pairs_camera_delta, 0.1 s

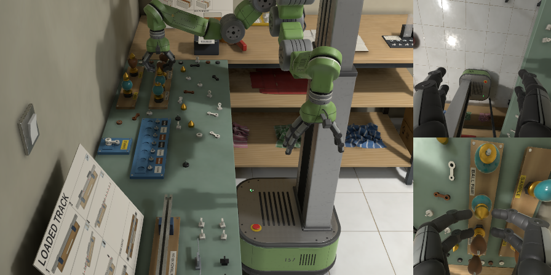R -194 -276 2069, 0 83 56, -99 6 -10, 30, tips 19 -23 130, 18 23 131, -18 22 131, -18 -22 130. L 300 23 1414, 0 83 56, -100 4 -5, 126, tips 18 74 147, 18 -74 147, -18 -74 147, -18 74 147. Base. Camera 1016, -1 -83 -56

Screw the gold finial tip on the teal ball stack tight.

R: position x=-8 y=+2 z=-4 rotation rx=-0.2 ry=-25.6 rz=-17.2 grip=-1 thumb thumb_x=+0 thumb_y=+0 thumb_z=+0 index index_x=+0 index_y=+0 index_z=+0 middle middle_x=+0 middle_y=+0 middle_z=+0 ring ring_x=+0 ring_y=+0 ring_z=+0 | L: position x=+0 y=+0 z=+0 | base forward=+0 left=+0 turn_left=+0.0
